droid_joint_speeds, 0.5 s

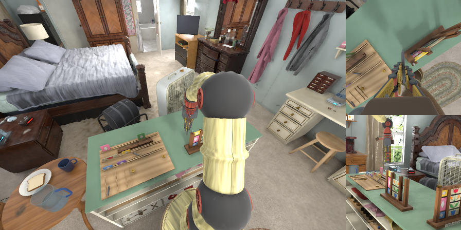R joints 38 0 29 101 0 47 11, 434 -310 279, 5 -3 -100, -75 -66 -1, 8. Torso joints 297. Base. Camera 40 137 953, 56 -45 -69, -63 -78 0

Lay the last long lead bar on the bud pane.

[0.35, 0.22, -0.04, -0.24, -0.11, 0.06, 1.07, 1.00, 0.000, 0.000, 0.000, 0.000]
